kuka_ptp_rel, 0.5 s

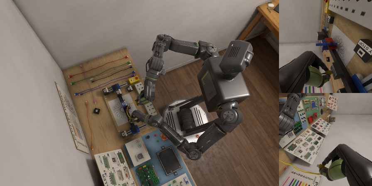R joints 101 15 -63 81 87 -62 -53, 561 80 458, 74 20 -64, -25 97 0, 2, tips 16 33 125, 16 56 127, 7 45 65, -10 42 58, -22 41 53. L joints 44 28 -51 98 29 -50 -33, 604 78 104, 71 18 -68, -29 96 -5, 0, tips 13 -37 124, 16 -58 126, 7 -45 63, -10 -42 56, -22 -42 51. Torso joints 466. Base. Camera 645 416 1424, -9 -37 -92, -98 17 3

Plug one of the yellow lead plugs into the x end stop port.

R: PTP_REL {A1 -0.07, A2 -0.10, A3 -0.01, A4 -0.32, A5 0.08, A6 0.03, A7 -0.26}
R: GRIP(0.3)
L: PTP_REL {A1 -3.28, A2 -1.26, A3 2.02, A4 -0.21, A5 -5.44, A6 1.85, A7 4.53}
L: SET_index({index_x 0.0, index_y 1.0, index_z 0.0})
